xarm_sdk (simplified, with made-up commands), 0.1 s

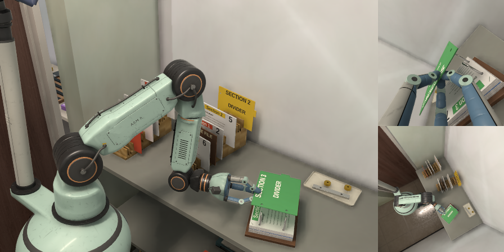R 352 -380 130, 35 -94 0, 0 0 -100, 0, tips 0 -9 146, 6 3 145, -5 3 146. Base. Camera -505 -769 949, 67 52 -53, 61 -79 0
arm.set_servo_cartesian([352.3, -379.9, 129.8, -90.1, 0.0, -159.8])
arm.set_gripper_position(0)
arm.move_thumb(0.0, -8.8, 146.1)
arm.move_index(5.7, 3.1, 145.3)
arm.move_middle(-5.1, 3.0, 145.8)
base.move(0.0, 0.0, 0.0)

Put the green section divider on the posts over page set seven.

arm.set_servo_cartesian([357.4, -379.2, 119.6, -89.8, 1.9, -159.3])
arm.set_gripper_position(136)
arm.move_thumb(0.0, 13.1, 132.1)
arm.move_index(-17.5, -11.5, 126.2)
arm.move_middle(18.2, -15.4, 123.7)
